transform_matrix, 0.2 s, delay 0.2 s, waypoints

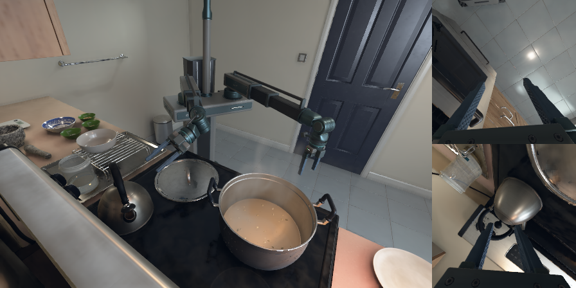R 667 -508 1056, 32 -88 -35, 69 47 -55, 44. L 793 170 901, 0 0 -100, 0 100 0, 80. Camera 1251 -566 1489, -75 39 -53, 44 90 4
right matrix: -0.652 0.689 0.315 0.667 0.068 0.468 -0.881 -0.508 -0.755 -0.553 -0.352 1.056; gripper: 0.044
left matrix: -1.000 0.001 0.000 0.793 0.001 1.000 -0.001 0.170 0.000 -0.001 -1.000 0.901; gripper: 0.080

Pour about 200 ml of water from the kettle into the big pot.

right matrix: -0.682 0.727 0.078 0.671 0.097 0.196 -0.976 -0.551 -0.725 -0.658 -0.204 1.090
left matrix: -1.000 0.001 0.001 0.793 0.001 1.000 -0.001 0.170 -0.001 -0.001 -1.000 0.901
